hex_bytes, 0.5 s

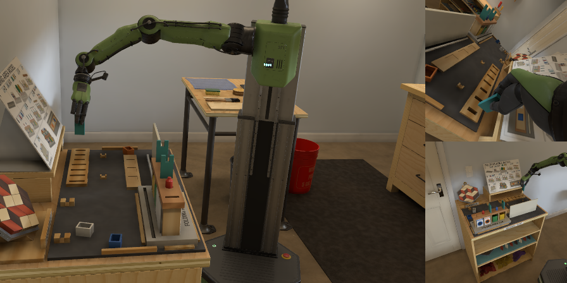R -451 557 1661, -16 99 -4, 22 0 -98, 4, tips 15 37 125, 21 57 126, 4 56 126, -10 40 66. Base. Camera 701, 3 34 94, 100 -8 0

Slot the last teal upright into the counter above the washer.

797800595800800800FFF800800800800800800800800800800800800800800800
